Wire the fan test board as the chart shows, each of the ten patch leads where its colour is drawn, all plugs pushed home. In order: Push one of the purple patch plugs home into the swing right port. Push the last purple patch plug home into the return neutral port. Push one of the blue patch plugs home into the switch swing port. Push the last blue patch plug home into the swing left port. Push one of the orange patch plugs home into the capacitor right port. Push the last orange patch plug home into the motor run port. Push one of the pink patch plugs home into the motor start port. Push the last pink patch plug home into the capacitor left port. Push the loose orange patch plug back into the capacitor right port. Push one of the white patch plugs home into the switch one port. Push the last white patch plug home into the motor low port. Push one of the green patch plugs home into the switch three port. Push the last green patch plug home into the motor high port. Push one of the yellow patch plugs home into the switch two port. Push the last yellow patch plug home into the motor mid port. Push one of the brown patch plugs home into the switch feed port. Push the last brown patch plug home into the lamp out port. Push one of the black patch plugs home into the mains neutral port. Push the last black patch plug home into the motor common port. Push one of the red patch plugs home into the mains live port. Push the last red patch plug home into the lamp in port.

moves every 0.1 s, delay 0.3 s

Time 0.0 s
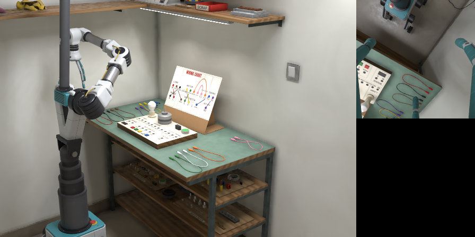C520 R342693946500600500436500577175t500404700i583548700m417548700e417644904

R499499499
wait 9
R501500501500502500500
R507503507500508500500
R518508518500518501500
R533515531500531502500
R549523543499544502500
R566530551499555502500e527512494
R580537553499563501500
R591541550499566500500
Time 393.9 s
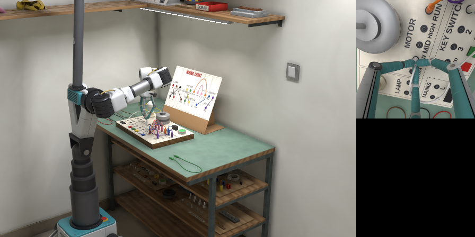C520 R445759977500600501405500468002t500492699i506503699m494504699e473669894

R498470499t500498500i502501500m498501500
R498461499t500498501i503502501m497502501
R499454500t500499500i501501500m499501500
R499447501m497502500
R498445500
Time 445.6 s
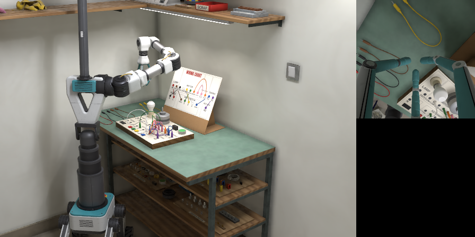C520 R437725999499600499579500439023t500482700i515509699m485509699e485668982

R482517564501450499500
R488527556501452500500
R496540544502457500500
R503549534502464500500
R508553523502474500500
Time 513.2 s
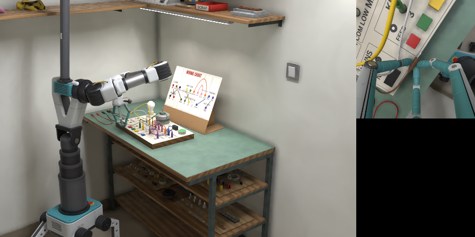C520 R408766960512599507420514442008t500486699i505506697m493506697e471664911

R494503507476505481500i502498501m497499501
R494504507476505481500t500502500
R495505506476505481500
R495505506477505481500i500498499m500499500
R496506505477506481500t500501500
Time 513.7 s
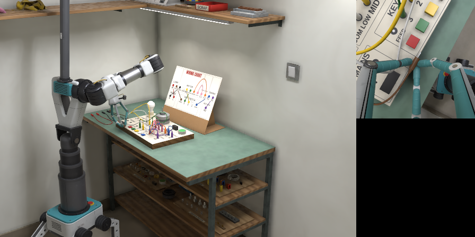C520 R408766960532593481420515442011t500486699i507507698m492507698e457661939

R496507505477506482500
R497507504478506483500t500502500i501498500m499499500
R497506503481505485500
R498505502485504488500
hold
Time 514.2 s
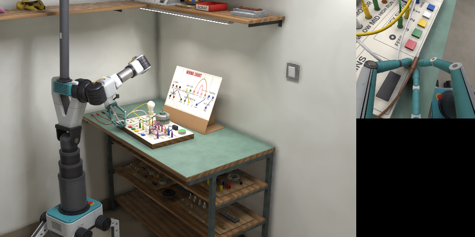C520 R408766961552568449420518443011t500486699i508507698m491507698e436669963

hold
hold
hold
hold
R499498499t500504499i497497499m502499499
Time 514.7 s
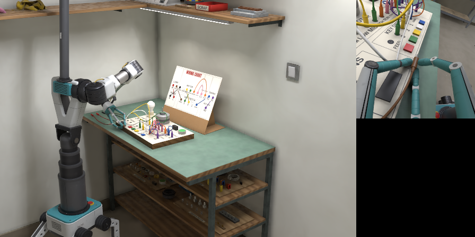C520 R407767961558548434420519444012t500486699i509506699m490506698e426678971

R499495499t500509497i491494496m508495497
R499488498504500502500t500515495i484490493m515491494
R499480497509500504500t500511496i488491495m511494496
R500468495516501507500
R502459492522502510500t500511496i489490495m510494496
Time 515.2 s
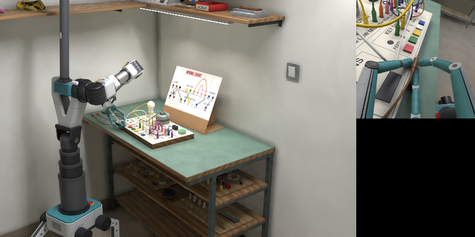C520 R408766961558549435420519444007t500488699i507507698m493504697e427677971

R505449491530503514500
R509444489536504517500t500513496i486489494m512492495
R514443489539505519500t500514495i484488493m515491494
R518448489539506520500t500515494i483488492m515491493e563463376
R523458490536506520500e556485370
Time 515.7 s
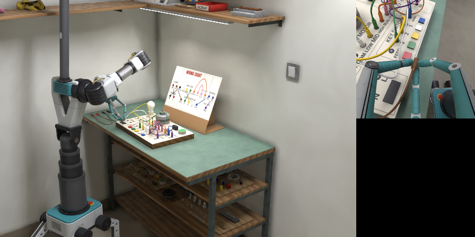C520 R408753960548573452416524451007t500488699i507507698m493505697e439661958

R527469492534505520500t500512496i487489494m512492495
R530481493532505519500t500509497i490490495m509494496
R532494494530505519500
R532506494529505518500t500510497
R530521494526505517500
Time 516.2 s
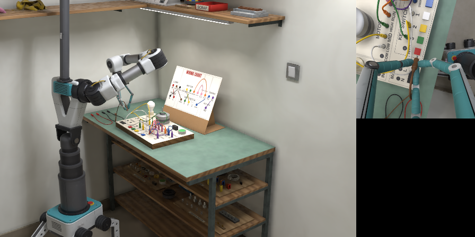C520 R416736959519598498406518471006t500489698i506507698m493505698e465647907

R526533495524504516500
R519541496519503513500
R512542498514502509500
R506535499508502505500
R502527500504501502500
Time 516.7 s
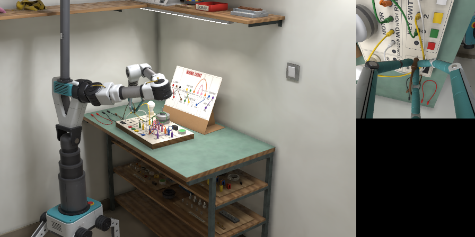C520 R428742959494593537402501481007t500488699i506507698m493505698e473676857

R500515500
R498507500
hold
hold
hold
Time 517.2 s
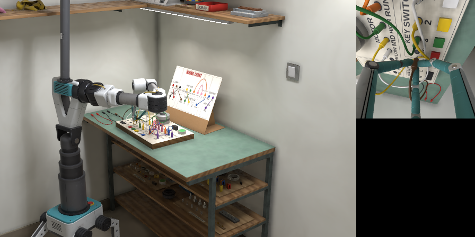C520 R430755959489588547402496483007t500488699i506507698m493505698e468689842

R498501502498500499500
R498503505496500498500
R497507510492500496500
R497509512490500495500
R497510511491500495500
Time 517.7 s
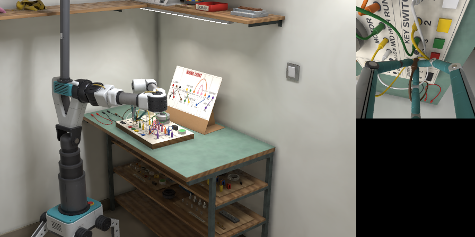C520 R430755960489588546402497483007t500488699i506507698m493505698e468689843

R497509508494500496500
R498507504497500498500
R498506501
R499505500
R498504500t500512496i488490494m511493495
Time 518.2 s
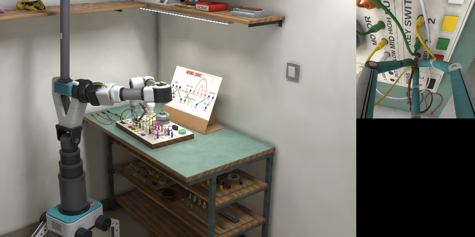C520 R430760963495593535401501483007t500488699i506507698m493504698e474682859

Rt500514495i486489493m513492494
Rt500515495i485488493m515491494
R499501500t500516494i484487492m516491493
Re498496498
hold
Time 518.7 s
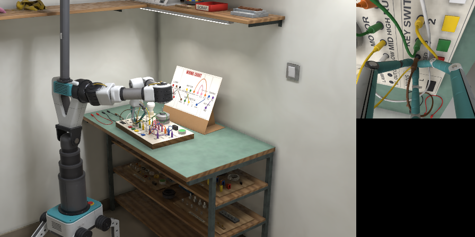C520 R430761963495594535401501483007t500488698i506507698m493504698e474682861

hold
hold
R498502500
R498504501499500500500
R498505502495500499500
R498506503490500498500e505488527
